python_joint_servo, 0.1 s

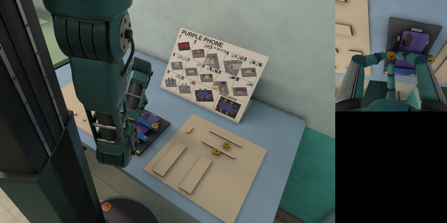R joints -82 -4 125 27 -90 143, 73 307 74, 0 0 -100, 60 -80 0, 26, tips 0 -22 151, 18 11 151, -18 10 151. Torso joints 731. Base. Camera 212 -382 719, 0 73 -68, 100 5 6
arm.servo_j([-1.430, -0.071, 2.188, 0.472, -1.579, 2.488])
arm.gripper.move(0.026)
arm.move_thumb(0.000, -0.022, 0.151)
arm.move_index(0.018, 0.011, 0.151)
arm.move_middle(-0.018, 0.010, 0.151)
torso.move(0.731)
base.move(0.000, 0.000, 0.000)

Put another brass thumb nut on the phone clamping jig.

arm.servo_j([-1.430, -0.070, 2.187, 0.472, -1.579, 2.487])
arm.gripper.move(0.032)
arm.move_thumb(0.000, -0.024, 0.152)
arm.move_index(0.021, 0.013, 0.152)
arm.move_middle(-0.020, 0.012, 0.152)
